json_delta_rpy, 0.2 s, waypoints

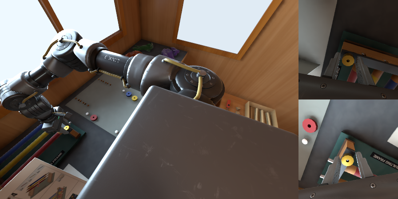R 582 -102 130, 0 0 -100, -61 79 0, 35. L 601 236 131, 0 0 -100, 100 3 0, 35. Base. Head -64 53. Camera 83 -67 705, 26 -55 -80, -90 -44 0

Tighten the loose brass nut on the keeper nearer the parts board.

{"right": {"position": {"x": 0.2, "y": 0.1, "z": -0.2}, "rotation": {"roll": 0.0, "pitch": 0.0, "yaw": 28.5}}, "left": {"position": {"x": 0.2, "y": 0.1, "z": -0.2}, "rotation": {"roll": 0.0, "pitch": 0.0, "yaw": 28.5}}}
